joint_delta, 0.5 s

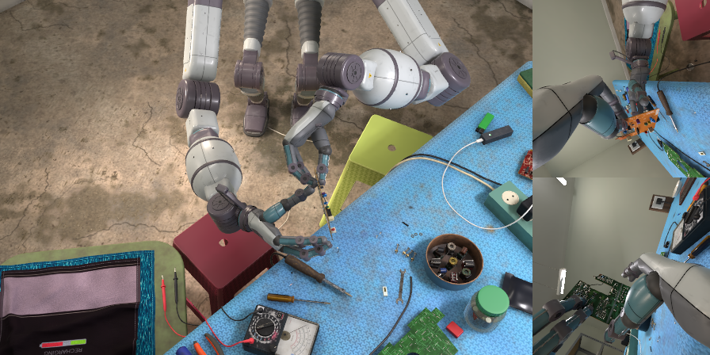R joints 91 4 -25 58 128 -44 11, 995 112 150, -22 88 41, 97 22 3, 119, tips 21 -14 152, 30 130 153, 6 131 154. L joints 107 34 -45 107 40 -70 -52, 938 108 218, 87 29 -41, -23 95 19, 0, tips 21 -48 152, 28 -64 154, 5 -64 154. Torso joints 166. Camera 1746 44 1397, -56 -3 -83, -6 100 0

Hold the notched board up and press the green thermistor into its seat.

R588617342571381546695499t501500500i500501500m500500500 Lt504472488i500519491m502509496
